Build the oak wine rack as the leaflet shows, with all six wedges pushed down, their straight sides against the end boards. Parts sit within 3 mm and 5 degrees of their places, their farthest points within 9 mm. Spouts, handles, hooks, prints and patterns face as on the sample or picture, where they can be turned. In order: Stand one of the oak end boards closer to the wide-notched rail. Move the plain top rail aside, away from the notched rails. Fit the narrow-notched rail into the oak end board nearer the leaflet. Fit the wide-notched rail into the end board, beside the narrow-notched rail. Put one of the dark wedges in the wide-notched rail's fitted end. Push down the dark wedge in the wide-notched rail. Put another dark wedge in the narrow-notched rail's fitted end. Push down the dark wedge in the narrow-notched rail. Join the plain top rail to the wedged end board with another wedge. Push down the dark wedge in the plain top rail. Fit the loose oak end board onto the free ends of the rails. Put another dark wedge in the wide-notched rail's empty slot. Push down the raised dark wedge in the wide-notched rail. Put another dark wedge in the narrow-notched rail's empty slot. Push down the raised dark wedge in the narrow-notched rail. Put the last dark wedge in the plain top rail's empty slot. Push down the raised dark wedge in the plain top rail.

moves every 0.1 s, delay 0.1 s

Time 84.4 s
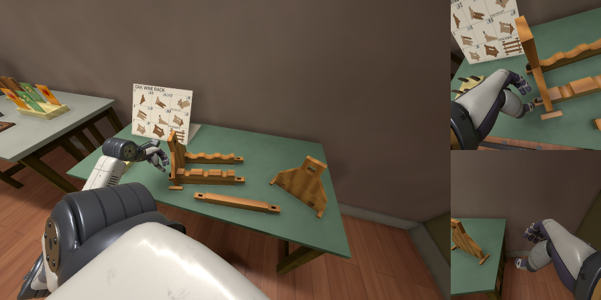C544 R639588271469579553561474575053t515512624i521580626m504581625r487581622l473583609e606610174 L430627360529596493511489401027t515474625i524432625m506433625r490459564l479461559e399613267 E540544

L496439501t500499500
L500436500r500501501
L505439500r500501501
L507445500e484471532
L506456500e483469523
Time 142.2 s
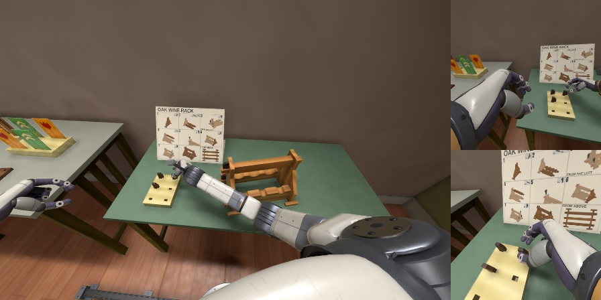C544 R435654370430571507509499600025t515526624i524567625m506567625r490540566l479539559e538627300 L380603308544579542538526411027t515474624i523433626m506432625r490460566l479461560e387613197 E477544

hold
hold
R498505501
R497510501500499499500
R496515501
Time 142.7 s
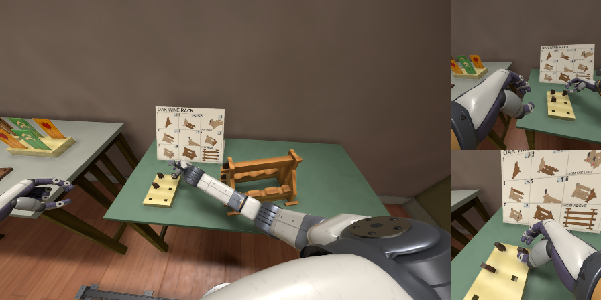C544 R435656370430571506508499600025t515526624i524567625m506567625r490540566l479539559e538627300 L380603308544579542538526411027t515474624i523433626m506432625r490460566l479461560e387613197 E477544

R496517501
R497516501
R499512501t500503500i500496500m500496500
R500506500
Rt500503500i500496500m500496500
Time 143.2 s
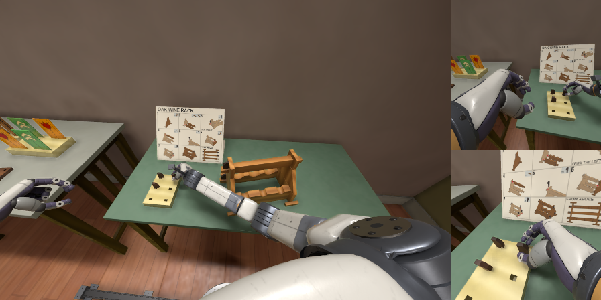C544 R434663370430572506508499600021t515528624i524564625m506564625r490540566l479539559e536627298 L380603308544579542538526411027t515474624i523433626m506432625r490460566l479461560e388613197 E477544

R500500500t500503500i500496500m500495500
Ri500496500
Rt500503500i500496500m500495500
Rt500503500i500495500m500495500
Rt500503500i500495500m500495500
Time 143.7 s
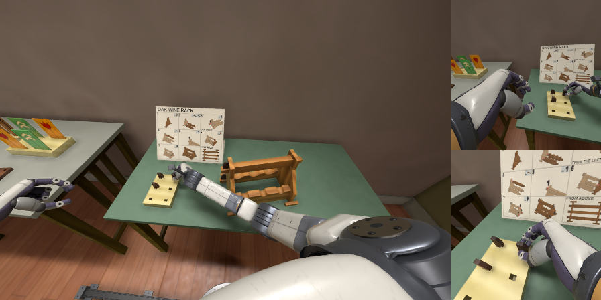C544 R433663370430572506508499600011t516532624i524558625m506558625r490540566l479539559e536627298 L380603308544579542538526411027t515474624i523433626m506432625r490460566l479461560e388613197 E477544

Rt499503500i500495500m500495500
Rt499498500i500495500m500500499
Rt500502499i500498499m500498499
Rt501511497i499496498m500495497r500500498l500500498
Rt502518494i498492496m499491496r500500497
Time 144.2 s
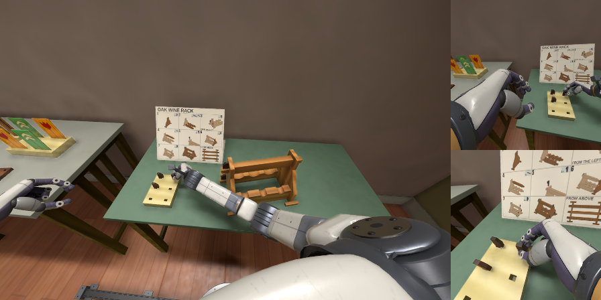C544 R434663370430572506508499600007t515533624i524555625m506555625r490540566l479539559e536627298 L380603308544579542538526411027t515474624i523433626m506432625r490460566l479461560e387613197 E477544

Rt502519494i498491496m499491496l500500497
R500498500i498490496m499490495r500500497
R500492500r500500497l501501498
R500483500r500500497l501501498
R501475500r500500497l501501498
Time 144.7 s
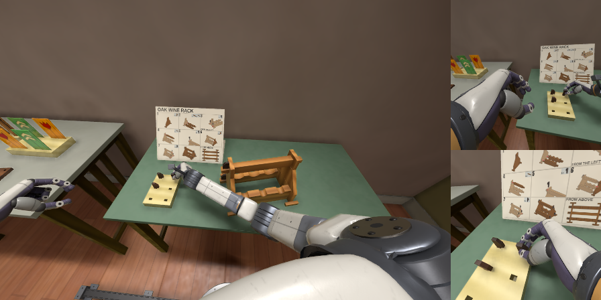C544 R433660370430572506508499600004t515535624i524554625m506555625r490540561l479540555e536627299 L380603308544579542538526411027t515474624i523433626m506432625r490460566l479461560e388613197 E477544

R500470498e505496509
R496464494499499499500r500501497l500500498
R493459489497498498500
R495452486496497496500r500501498l500500498e496490515
R501450486495497494500e502482526
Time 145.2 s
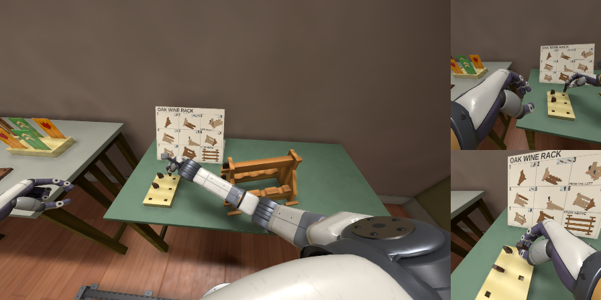C544 R432641366432574502506502600004t515535624i524554625m506555625r490541558l479540552e536624304 L380603308544579542538526411027t515474624i523433626m506432625r490460566l479461560e388613197 E477544

R514454492494496492500e509480529
R529464500494496491500i497491497r499501499l500501499e513484523
R544477510493496490500
R554486517494496489500
R559495522494496490500i498491496r500501499
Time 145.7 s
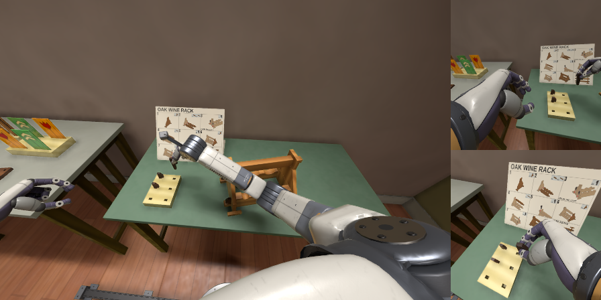C544 R448625367445583491501512599004t515535624i523554626m506554625r490542557l478541551e545616315 L380603308544579542538526411027t515474624i523433626m506432625r490460566l479461560e388613197 E477544

R560500524495497491500
R560504525495497492500
R560506524496497493500e540488506
R560508524497498495500e541489503
R560508523497498495500e540489500
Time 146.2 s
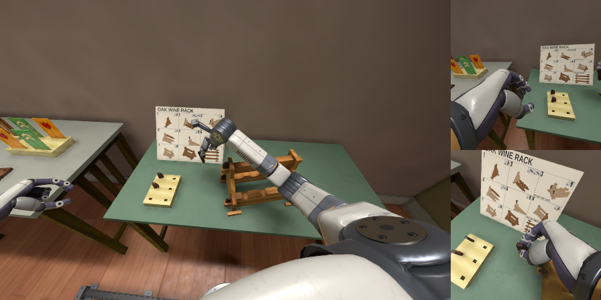C544 R479627379457588482498519598004t515535624i523554625m506554625r490542556l478541551e565611319 L380603308544579542538526411027t515474624i523433626m506432625r490460566l479461560e388613197 E477544

R560507523498498496500
R560506521498498497500
R562506520499499498500
R562504518500499498500
R563504517500498499500
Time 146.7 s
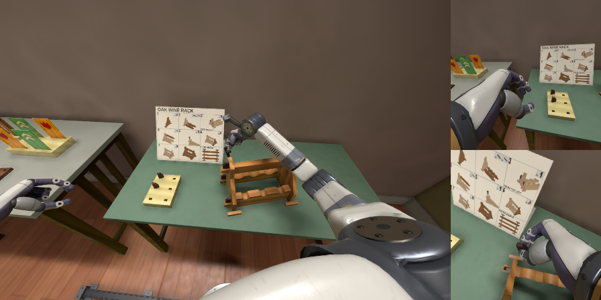C544 R510630389462590478496522598004t515535624i523554625m506554625r490542556l478541551e583606316 L380603308544579542538526411027t515474624i523433626m506432625r490460566l479461560e388613197 E477544

R563503515501498500500
R564502514502498501500t501518494r500501500
R564500512503498502500
R564498510504498503500
R564497508505497503500
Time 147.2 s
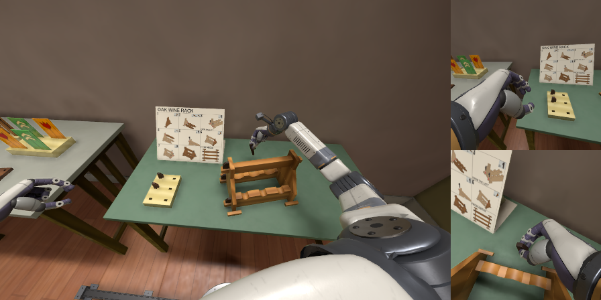C544 R542631396460590480492518598004t515535624i523554625m506554625r490543556l478541551e600600309 L380603308544579542538526411027t515474624i523433626m506432625r490460566l479461560e387613197 E477544

R566496506507496504500
R566496504509496505500
R565496500513495508500
R562498495515494510500
R551506489517493511500
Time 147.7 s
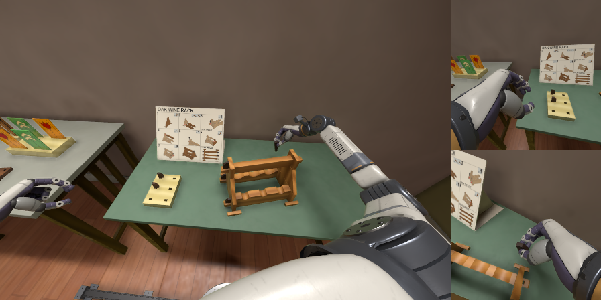C544 R574629398451587493483498598004t515535624i523554625m506554625r490543556l478541551e613596297 L380603308544579543538526411027t515474624i523433626m506432625r490460566l479461560e387613197 E477544

R539516482518494513500
R525530472516496514500
R514540464514499515500
R503542465510500513500
R497538472506501509500
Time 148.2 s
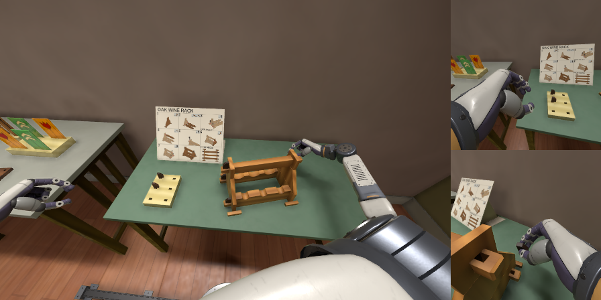C544 R586643385432572511482469593004t515535624i523554625m506554625r490543556l478541551e607613279 L380603308544579542538526411027t515474624i523433626m506432625r490460566l479461560e387613197 E477544

R492528485503500505500
R491520494t501518493i499492497
R494510500
hold
R500500500
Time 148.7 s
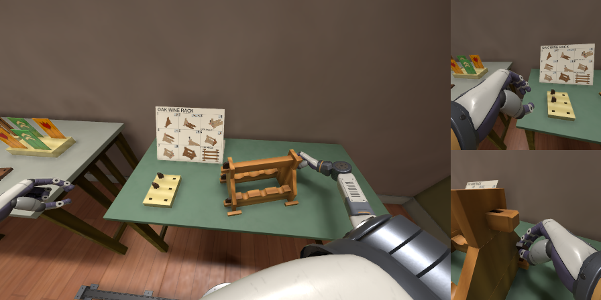C544 R583652381429569513484466592004t515535624i524554625m506555625r490543556l478541551e602619275 L380603308544579542538526411027t515474624i523433626m506432625r490460566l479461560e387613197 E477544

hold
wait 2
R498503500499501501500
R497506500
R497508500499501501500
R499508500
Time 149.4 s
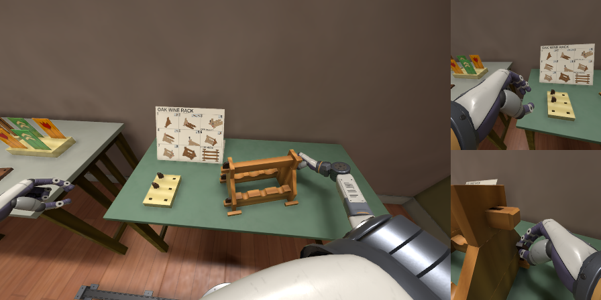C544 R582653381428568513485466593004t515535624i524554625m506555625r490543556l478541551e602619275 L380603308544579542538526411027t515474624i523433626m506432625r490460566l479461560e387613197 E477544

R499508500
R500506500
R500503498
R501501496499500500500
R500500497496500499500
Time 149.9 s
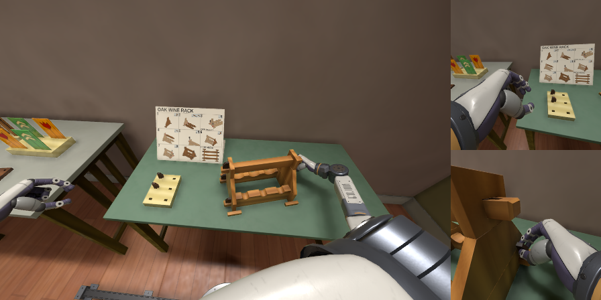C544 R582656380428568513485467593004t515535624i524554625m506555625r490543556l478541551e601620275 L380603308544579542538526411027t515474624i523433626m506432625r490460566l479461560e387613197 E477544

R500499501492500498500
R499499505488500497500
R498500508485500497500
R497501510483500496500
R498502510484501495500
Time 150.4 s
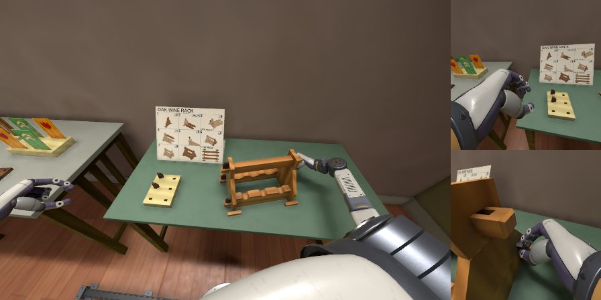C544 R581656382431573498484488598004t514535624i524554625m506555625r490543556l478541551e606614281 L380603308544579542538526411027t515474624i523433626m506432625r490460566l479461560e387613197 E477544

R498504508488501495500
R498507506492500496500
R498507503
hold
R499506500499500499500
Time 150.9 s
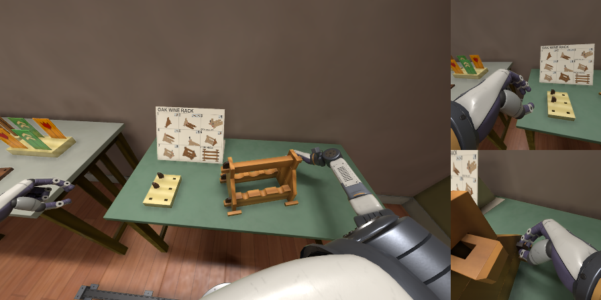C544 R581657385435575489484501599004t515535624i524554625m506555625r490543556l478541551e607610287 L380603308544579543538526411027t515474624i523433626m506432625r490460566l479461560e388613198 E477544

hold
hold
hold
R500504499t500509497i499496498m500495497
R500502499t499500500i500499500m500499500
R499501499t500498500i500502500m500502500
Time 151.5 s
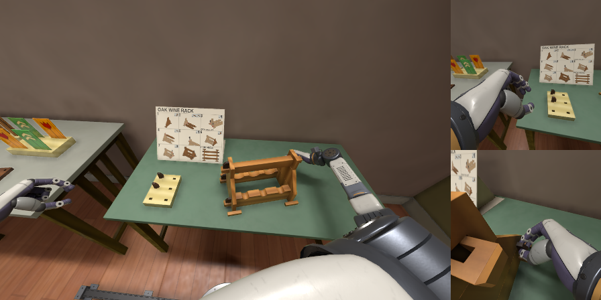C544 R581657385436576489484501599005t515535624i525555625m506555625r490543556l478541551e607610287 L380603308544579542538526411027t515474624i523433626m506432625r490460566l479461560e388613198 E477544

R499500499t500496500i500504500m500504500e504497498
R499497500500499497500t500495500i501510500m500508500r500499502l500499501
R499492500499499493500t500495500i500509500m500508500r500500504l501497503
R498487500497498489500t500499500i500505500m500505500r500499504l500498505
R497485500496498487500i499502500l500499503
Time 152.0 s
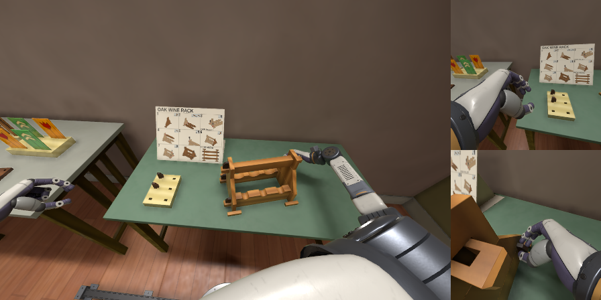C544 R581655385441580487484504599020t515528624i525564625m506564625r490543559l479539553e611606286 L380603308544579542538526411027t515474624i523433626m506432625r490460566l479461560e387613197 E477544

R498487501496498486500i499500500r500497504l500500502
R498491501495498485500r500498504l501500502
R497493501495498485500r500499505
R497495501496497486500t500503500i500496500m500496500l500500504
R497496500496498488500l500500503
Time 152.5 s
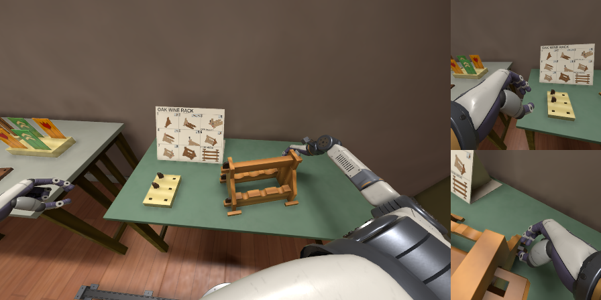C544 R580650384463590478483516597019t515530624i524564625m506564625r490540565l479539557e616597291 L380603308544579542538526411027t515474624i523433626m506432625r490460566l479461560e387613197 E477544

R499497500497499491500t500503500i500496500m500496500
R500499500t500503500i500495500m500496500
R500501500m500496500
R500502500500499500500t500503500i500495500m500496500
R500503500i500495500m500495500
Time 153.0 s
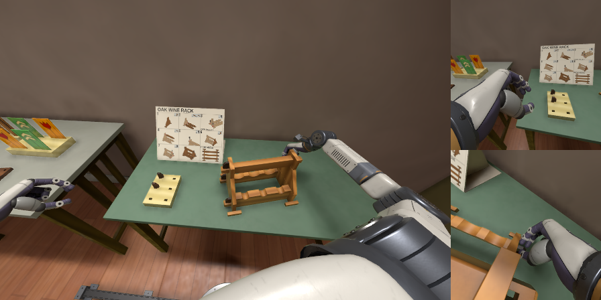C544 R580650384473593475483521596008t515534624i524557625m506557625r490540566l479539560e616595293 L380603308544579542538526411027t515474624i523433626m506432625r490460566l479461560e387613197 E477544

R499506500t500503500i500495500m500495500
R498508500t500503501i500495500m500495500
R498510501t500503501
R498512500t500505500m500501500
R498515499t499508499
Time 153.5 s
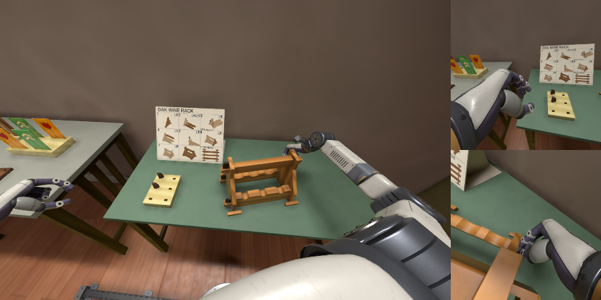C544 R580652385473593475482521596000t516535625i524550626m506551625r490540566l479539560e615596294 L380603308544579543538527411027t515474624i523433626m506432625r490460566l479461560e388613198 E477544

R498517498t500508497i499498499m500498499l500500499
R498518499t500510497i499497499m500495499r500500498l500501498
R498517500r500500497l501500497
R498517499i499496499l501500497
R499517497r500500497l500500498
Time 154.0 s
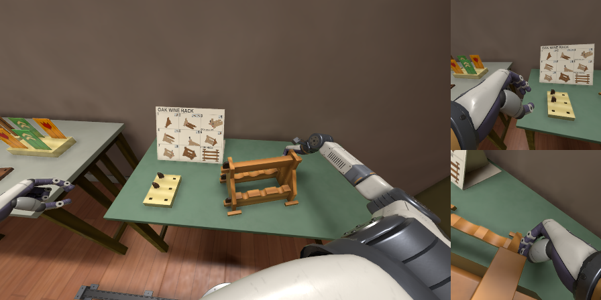C544 R580654386473593476482520596000t516537625i523549625m507550625r490540564l479539557e614598295 L380603308544579543538527411027t515474624i523433626m506432625r490460566l479461560e388613198 E477544

hold
hold
hold
hold
R499518496t499510497r500501499l501501499
R499522496
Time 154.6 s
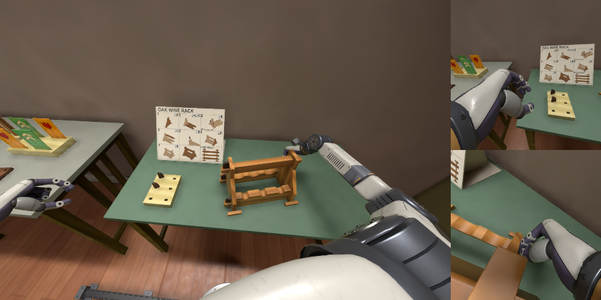C544 R580655386473593476482520596000t516537625i523548625m507551625r490540562l478539556e613598295 L380603308544579543538527411027t515474624i523433626m506432625r490460566l479461560e388613198 E477544

R499525496
R499527496
R499526496
R499524495
R499525495498500499500
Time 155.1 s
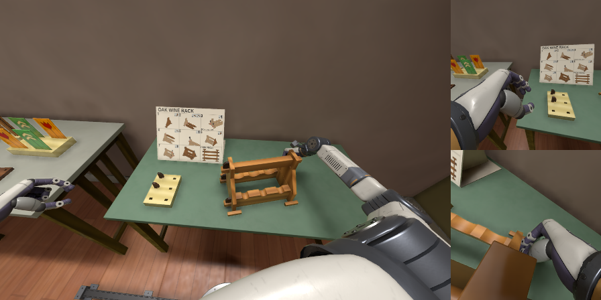C544 R580658387473593477482519597000t517537625i523548625m507550625r490541561l479540555e612600296 L380603309544579543538527411027t515474624i523433626m506432625r490460566l479461560e388613199 E477544

hold
hold
R500516495i500498499
R502507496t498505498i500503500m500502499r500500501l500500501
R506496498t498496499i502510501m500510500r500499503l500499503
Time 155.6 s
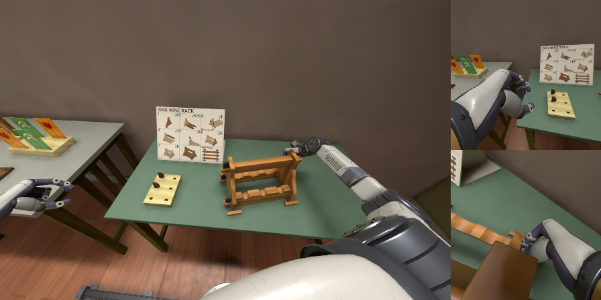C544 R580658386473593475483520596000t517537625i523548625m507551625r490541561l479540555e613599295 L380603308544579543538526411027t515474624i523433626m506432625r490460566l479461560e388613198 E477544

R510483500500500499500t498490500i501517501m500513500r500499505l500499504
R510471509503500496500t498488500i500516500m499514501r500499503l500499503
R505463518506500494500i499512499r500500502
R493459527508501492500t500497500l500500501
R481457531509502491500i500502500
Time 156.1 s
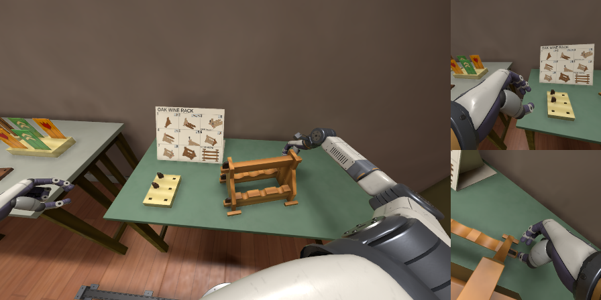C544 R582644392480596481485516598025t515526624i523567625m506567625r490540566l479539559e614593297 L380603308544579543538526411027t515474624i523433626m506432625r490460566l479461560e387613198 E477544

R465461528508501492500
R453467522506501495500
R444476514504500498500
R439481509503500501500
R437487504502499502500
